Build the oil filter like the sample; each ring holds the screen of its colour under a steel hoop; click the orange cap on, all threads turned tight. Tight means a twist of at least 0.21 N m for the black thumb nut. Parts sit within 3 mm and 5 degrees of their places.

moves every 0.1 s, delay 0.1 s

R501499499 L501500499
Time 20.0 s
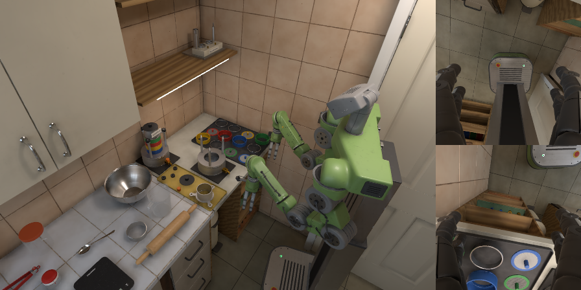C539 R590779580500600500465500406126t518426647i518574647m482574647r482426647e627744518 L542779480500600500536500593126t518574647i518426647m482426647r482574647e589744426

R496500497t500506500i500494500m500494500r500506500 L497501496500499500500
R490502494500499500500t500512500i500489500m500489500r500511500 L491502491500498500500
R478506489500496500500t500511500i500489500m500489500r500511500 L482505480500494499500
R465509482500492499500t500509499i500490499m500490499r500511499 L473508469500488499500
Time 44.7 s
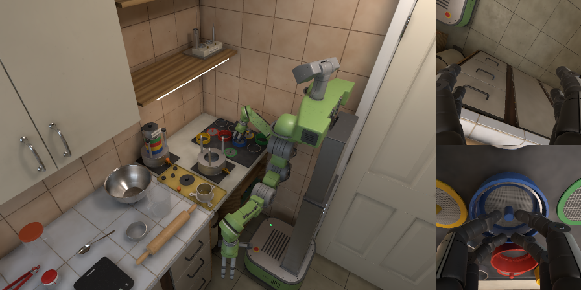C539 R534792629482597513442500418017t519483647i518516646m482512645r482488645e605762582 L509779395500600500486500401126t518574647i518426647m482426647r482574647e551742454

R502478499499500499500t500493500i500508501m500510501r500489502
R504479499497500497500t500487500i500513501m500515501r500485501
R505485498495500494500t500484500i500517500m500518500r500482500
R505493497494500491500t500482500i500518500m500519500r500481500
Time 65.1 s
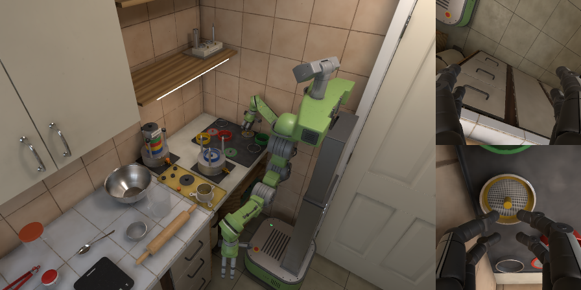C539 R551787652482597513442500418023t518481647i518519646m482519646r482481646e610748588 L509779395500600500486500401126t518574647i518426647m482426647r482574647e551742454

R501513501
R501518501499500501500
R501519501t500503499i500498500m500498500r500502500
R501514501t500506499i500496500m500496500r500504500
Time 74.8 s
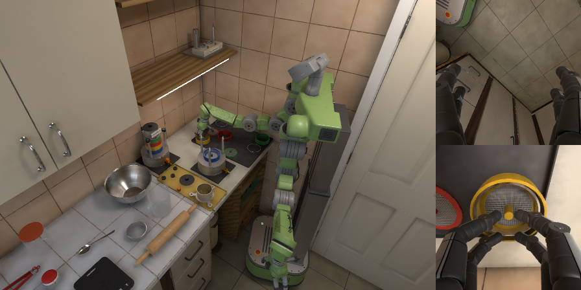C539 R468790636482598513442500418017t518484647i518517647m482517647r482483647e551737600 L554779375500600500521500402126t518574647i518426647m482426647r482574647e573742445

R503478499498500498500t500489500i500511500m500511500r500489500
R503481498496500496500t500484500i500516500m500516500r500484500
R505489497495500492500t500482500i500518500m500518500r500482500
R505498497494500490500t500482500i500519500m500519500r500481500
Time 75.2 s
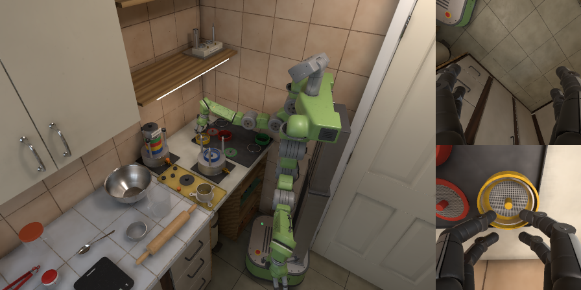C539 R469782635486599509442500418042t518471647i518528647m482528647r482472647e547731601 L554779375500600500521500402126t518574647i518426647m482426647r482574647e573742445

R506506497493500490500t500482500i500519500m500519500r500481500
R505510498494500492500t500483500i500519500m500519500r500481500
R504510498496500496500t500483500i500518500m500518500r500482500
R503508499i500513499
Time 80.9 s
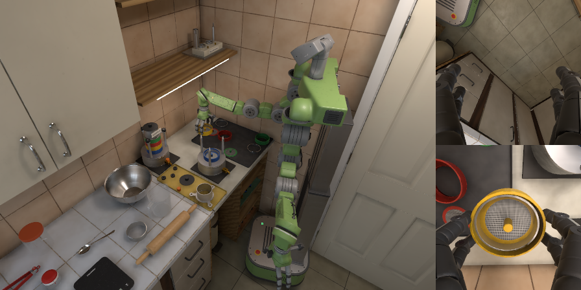C539 R477759613499600500443500418091t519445647i518553647m482553647r482446647e552709592 L554758376500600500521500402126t518574647i518426647m482426647r482574647e573721445

R521466461
R519467459
R518469458e515479482 Le500501500
R515472456i501466497m501466497r501536497
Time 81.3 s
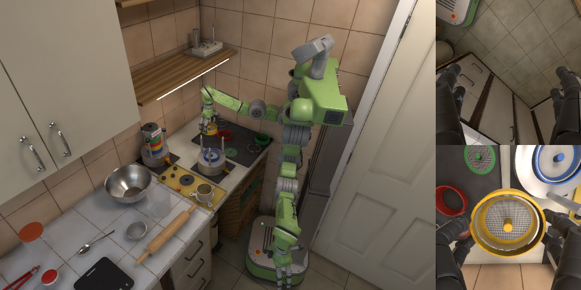C539 R485745596500600500442500419091t519445647i518553647m482553647r482446647e559704584 L554758375500600500521500402126t518574647i518426647m482426647r482574647e573722445

R512475453i501466497m501466497r501536497
R508481451500501499500i501466497m501466497r501536497
R504485452i501466497m501466497r501536497
R500491460i501466497m501466497r501536497
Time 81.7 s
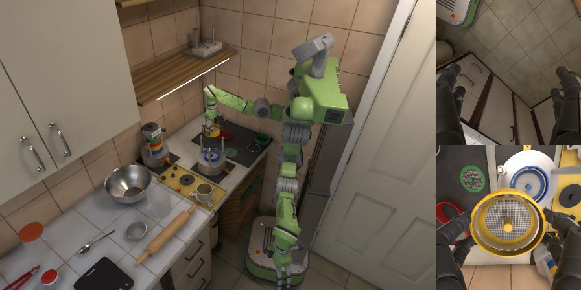C539 R489736576500600501441501419091t519445647i518553647m482553647r482446647e562698576 L554758375500600500521500402126t518574647i518426647m482426647r482574647e573722445

R498496470499500500500i501466497m501466497r501536497
R499500483i501466497m501466497r501536497
R500501492i501466497m501466497r501536497
Ri502466497m502466497r502536497
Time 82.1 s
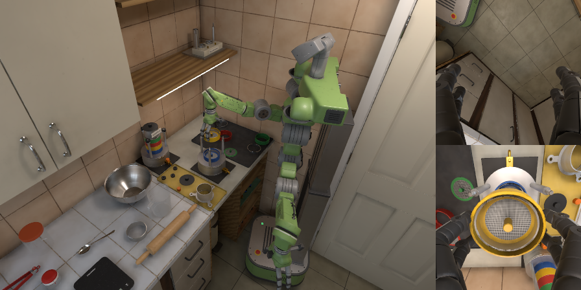C539 R488735565500600501441501419091t519445647i518553647m482553647r482446647e560698572 L554758375500600500521500402126t518574647i518426647m482426647r482574647e573722445

R502498500i502466497m502466497r502536497
Ri502466497m502466497r502536497
Ri502466497m502466497r502536497
R501499500i502466497m502466497r502536497
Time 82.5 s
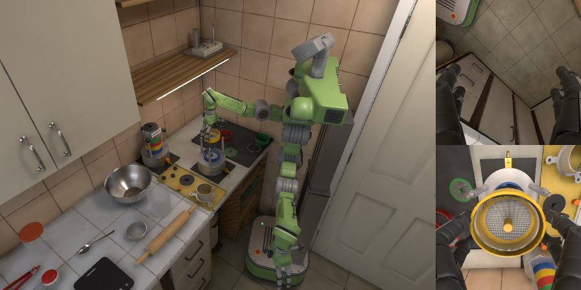C539 R488735565500600500441500419091t519445647i518553647m482553647r482446647e560698572 L554758376500600500521500402126t518574647i518426647m482426647r482574647e573722445

R501501500i502466497m502466497r502536497
R501503500i502466497m502466497r502536497
R501508500i502466497m502466497r502536497
R501514501i502466497m502466497r502536497e501509500
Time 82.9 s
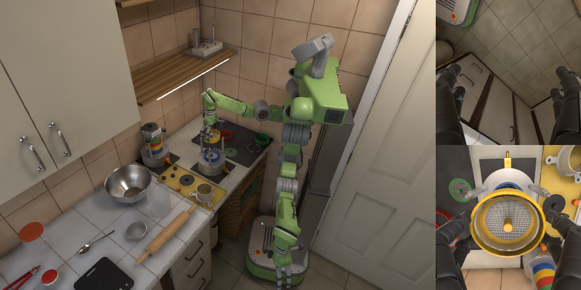C539 R488736564500600500441500419091t519445647i518553647m482553647r482446647e560699572 L554758375500600500521500402126t518574647i518426647m482426647r482574647e573722445

R502524501i502466497m502466497r502536497e503513500
R502533501i502466497m502466497r502536497e505518500
R502538501i502466497m502466497r502536497
R501539501i502466497m502466497r502536497
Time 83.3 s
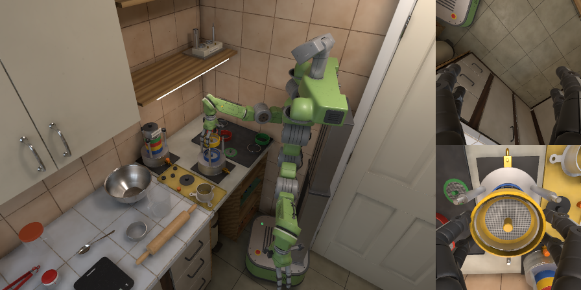C539 R488748564501600500441501419091t519445647i518553647m482553647r482446647e561708572 L554758375500600500521500402126t518574647i518426647m482426647r482574647e573722445

R501537501i502466497m502466497r502536497
R502533501i502466497m502466497r502536497
R502523501i502466497m502466497r502536497
R502515501i502466497m502466497r502536497
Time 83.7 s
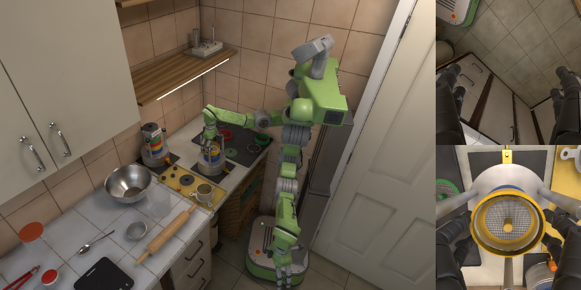C539 R487762564501600500441500419091t519445647i518553647m482553647r482446647e562715572 L554758375500600500521500402126t518574647i518426647m482426647r482574647e573722445

R502508501i502466497m502466497r502536497
R502505501i502466497m502466497r502536497
Ri502466497m502466497r502536497
Ri502466497m502466497r502536497
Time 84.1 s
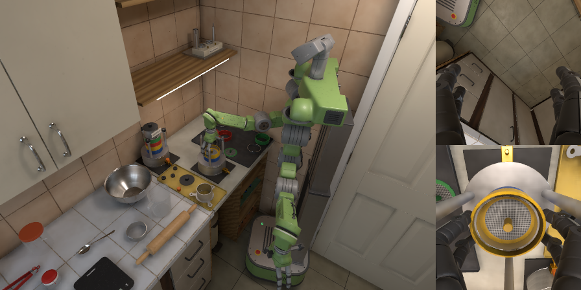C539 R488767564500600500441500419091t519445647i518553647m482553647r482446647e563718572 L554758375500600500521500402126t518574647i518426647m482426647r482574647e573722445

Ri502466497m502466497r502536497
Ri502466497m502466497r502536497
Rt499516500i502474499m502474499r502527499
Rt500505501i501491501m501491501r501509501
Rt500499500i500501500m500501500r500499500
R501498500t500499500i500501500m500501500r500499500
Rt500499500i500502500m500502500r500499500
Rt500498500i500502500m500502500r500498500
R502498501t500495500i500505500m500505500r500495500
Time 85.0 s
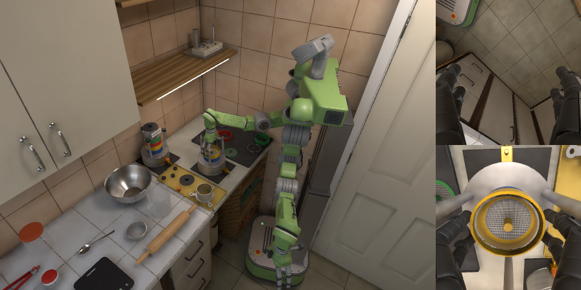C539 R487767564500600500441500419097t519442647i518556647m482556647r482443647e563718572 L554758375500600500521500402126t518574647i518426647m482426647r482574647e573722445

R502493501t500495500i500506500m500505500r500494500
R501485501t499497500i500504500r500497500
R501471501
R501459501t500506500i500498500m500498500r500502500
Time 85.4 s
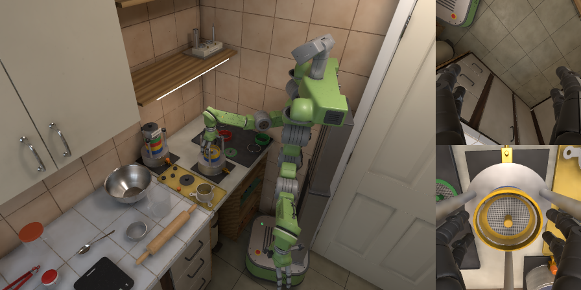C539 R487760564500600500441500419107t518438647i518561647m482560647r482439647e562715572 L554758375500600500521500402126t518574647i518426647m482426647r482574647e573722445

R501452501i500496500m500496500r500504500
R502454501m500496500r500505500
R502466503t500499500i500499500m500499500r500501500
R503480508500501500500t500507500i500488501m500487501r500513501
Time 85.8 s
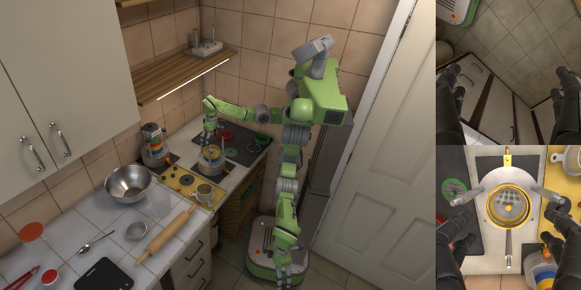C539 R488744564500600500441500419098t519444647i518557647m482557647r482443647e561706572 L554758375500600500521500402126t518574647i518426647m482426647r482574647e573722445

R506495521500502501500t500499500i500499500m500499500r500502500e507494508
R511504535500504501500t500504500i500493500m500492500r500508500
R514510547500507502500t500498499i500504499m500505499r500496499
R516513553501509502500
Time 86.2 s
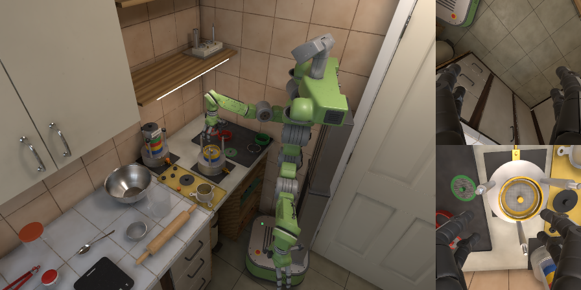C539 R490742574498600500438499422090t519446647i518552647m482551647r482449647e564703576 L554758375500600500521500402126t518574647i518426647m482426647r482574647e573722445

R517515554501510502500
R517515553501511501500e512519517 Le500499499
R516517553500511501500e510519517 Le500498500
R515519553500511501500
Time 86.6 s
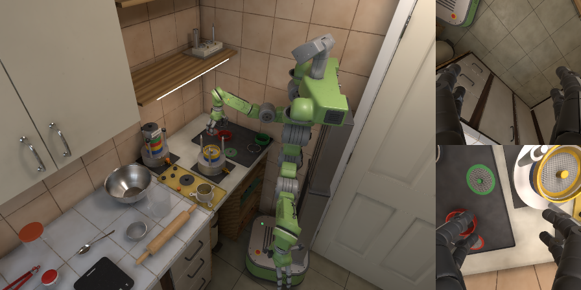C539 R497749597496600501427498432095t519445646i518555647m482555647r482445646e571710583 L554758375500600500521500402126t518574647i518426647m482426647r482574647e573722445

R515520553500512501500e509509516
R515522553500512500500
R514523552500511499500
R512524552500511499500
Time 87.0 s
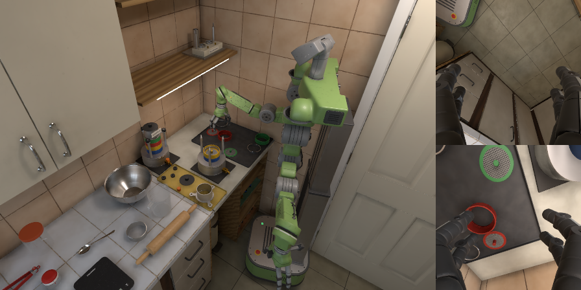C539 R502758619496600501416497445095t519445646i518555647m482555646r482445646e574715590 L554758375500600500521500402126t518574647i518426647m482426647r482574647e573721445

R510525551500511499500
R508527551500511499500
R506528549500510499500
R504528547500509499500
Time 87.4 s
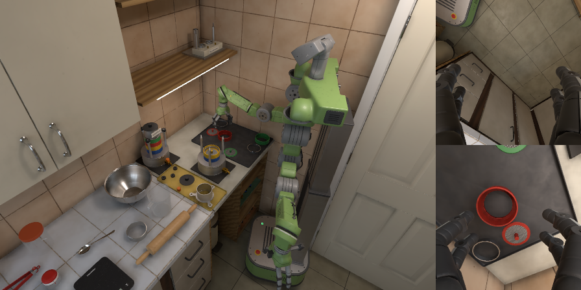C539 R506771643498600500408498461095t519445646i518555647m482555646r482445646e571720601 L554758375500600500521500402126t518574647i518426647m482426647r482574647e573721445

R502523539501507499500
R501518529501504499500
R500511517501502500500
R500506508
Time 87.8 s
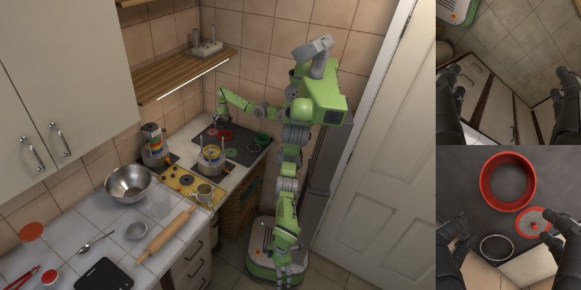C539 R506779656500600500405500468095t519445646i518555647m482555646r482445646e568721609 L554758376500600500521500402126t518574647i518426647m482426647r482574647e573721445

hold
hold
R501499500500500500500
hold
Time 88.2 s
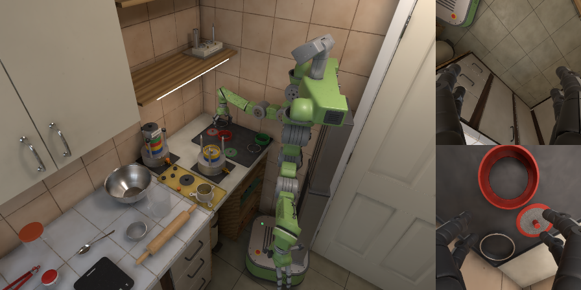C539 R506779656500600500405500468095t519445646i518555647m482555646r482445646e567721609 L554758375500600500521500402126t518574647i518426647m482426647r482574647e573721445

hold
B501500500
B507498500
B516494500
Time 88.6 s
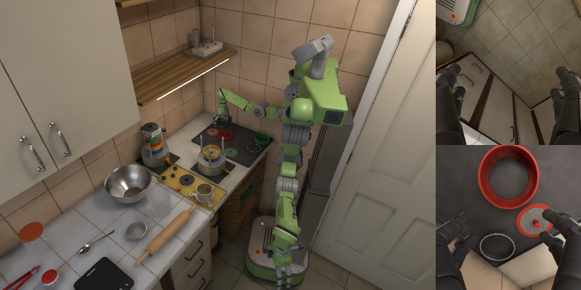C539 R506779657500600500405500468095t519445646i518555647m482555646r482445646e566721609 L554758376500600500521500402126t518574647i518426647m482426647r482574647e572721446

B521492500
B516494500
hold
hold
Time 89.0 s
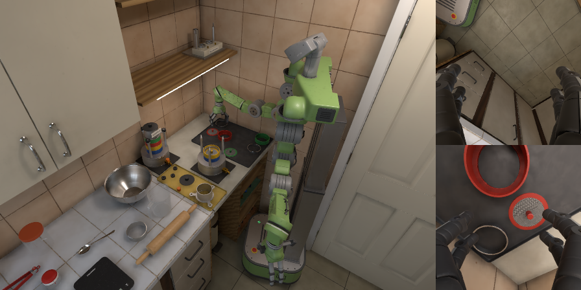C539 R499781662501600500405500468095t519445646i518555647m482555646r482445646e561721613 L546757381501600500521499402126t518574647i518426647m482426647r482574647e566721450

hold
hold
hold
hold
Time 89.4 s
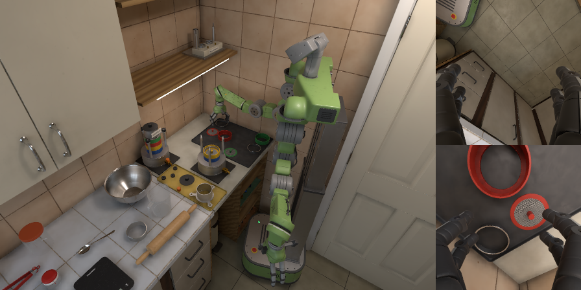C539 R502778660499600500405499468095t519445646i518555647m482555646r482445646e562721613 L550758379500600500521500402126t518574647i518426647m482426647r482574647e567721450

hold
hold
hold
hold
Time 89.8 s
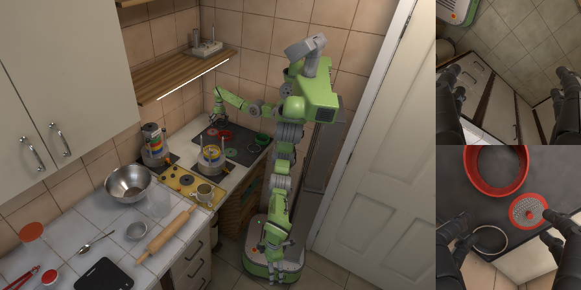C539 R500780661500600500405500468095t519445646i518555647m482555646r482445646e561721613 L547758380500600500521500402126t518574647i518426647m482426647r482574647e567721450

R505499505500501500500
R505502513500502500500
R505505526500505500500
R507509536500507500500
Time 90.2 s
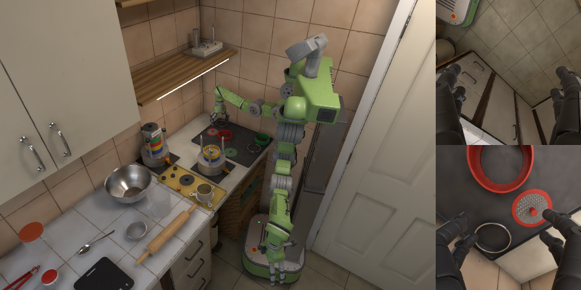C539 R502780666500600500404500471095t519445646i518555647m482555646r482445646e560720617 L548758379500600500521500402126t518574647i518426647m482426647r482574647e567721450

R508511543500508500500
R509513541500508501500
R508513531501506501500
R507513519501503501500
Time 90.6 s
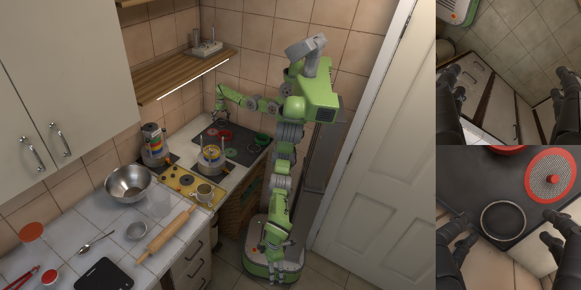C539 R504785681500600499402500481095t519445646i518555647m482555646r482445646e558717625 L548758380500600500521500402126t518574647i518426647m482426647r482574647e567721450

R504510508
R501506502
hold
L500500500
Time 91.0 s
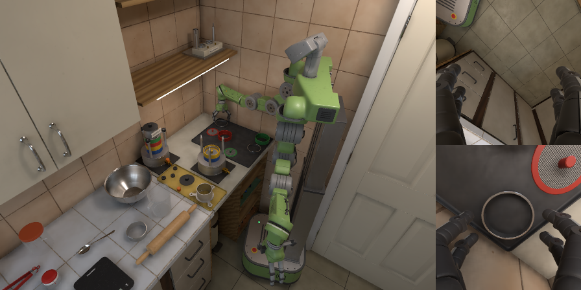C539 R505789684500600500402499482095t519445646i518555647m482555646r482445646e558717629 L548758380500600500521500402126t518574647i518426647m482426647r482574647e567721450

R501499500500501500500
hold
R502499501500500500500
hold
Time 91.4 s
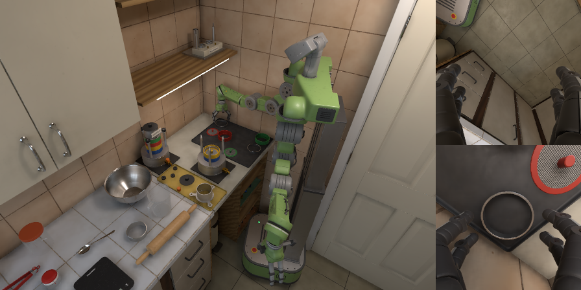C539 R505789684500600500401500483095t519445646i518555647m482555646r482445646e558717629 L548758380500600500521500402126t518574647i518426647m482426647r482574647e567721450

R501500500
R501506499
R501512500
R501518501
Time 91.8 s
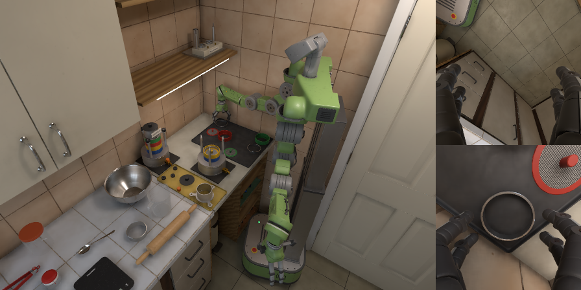C539 R505792684500600500402500483095t519445646i518555647m482555646r482445646e558718629 L548758380500600500521500402126t518574647i518426647m482426647r482574647e567721450

R502519501t500506500i500497500m500497500r500503500
R502514500t500508500i500495500m500495500r500506500
R501508500i500495500m500495500
R501502500501500500500t500499500i500495500m500495500r500506500
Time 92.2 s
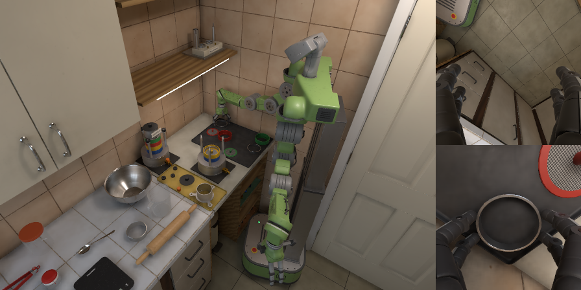C539 R505798685500600500402500483086t519450646i518552647m482552646r482449646e557718630 L548758380500600500521500402126t518574647i518426647m482426647r482574647e567721450

Rt500502501i500492501m500492501r500508501
Rt500516500i500473498m500473498r500526498
R501500500t500529497i500456492m500456492r500544492
R501499500t500532494i500452488m500452488r500549487
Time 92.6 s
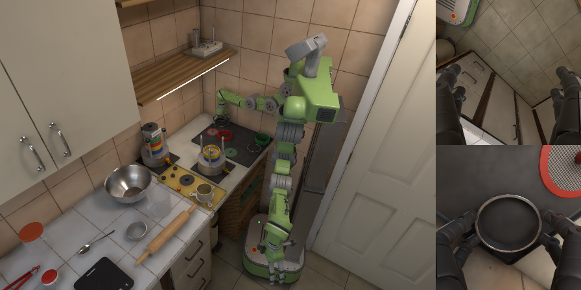C539 R505798685500600501401500483081t519451647i518548647m482548647r482451647e557719629 L548758380500600500521500402126t518574647i518426647m482426647r482574647e567721450

R501495499t499530495i500455490m500456490r500547489
R500489497500499500500t499526496i500460492m500460492r500542491
R494483489500495500500t499521498i500466495m500466495r500535494
R487481479500489500500t499516499i500473497m500473497r500529497
R481481471500477500500t499513500i500477498m500478498r500524498
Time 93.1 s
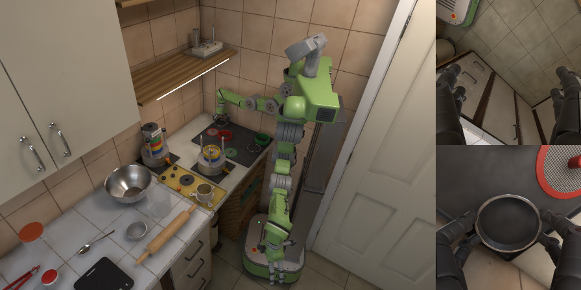C539 R504795683500600500402500480081t519452647i518548647m482548647r482452647e557719628 L548758380500600500521500402126t518574647i518426647m482426647r482574647e567721450

R478484466499467500500t499511500i500480499m500481499r500521499
R478490466499461500500t499511500i500482499m500482499r500520499e491494484 Le500501500
R479496468500461500500
R482500472500469500500t499512500i500481499m500481499r500522498
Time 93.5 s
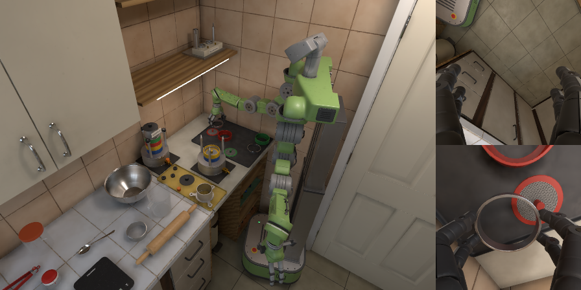C539 R494788668500600501424500435082t519451647i518548647m482548647r482451647e554718619 L548758380500600500521500402126t518574647i518426647m482426647r482574647e567721449

R486502476499481500500t500513500i500480499m500480499r500524498
R491502485499491500500
R496502492
R499500497500499501500t499513499i500478498m500479498r500525497
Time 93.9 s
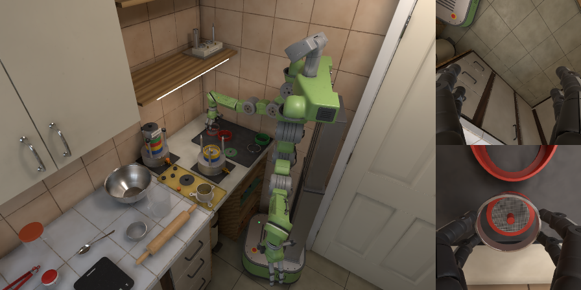C539 R489789660500600500442500418082t519451647i518549647m482548647r482451647e552718616 L548758380500600500521500402126t518574647i518426647m482426647r482574647e567721449

hold
hold
R500503502
R499507503i500479498r500523498
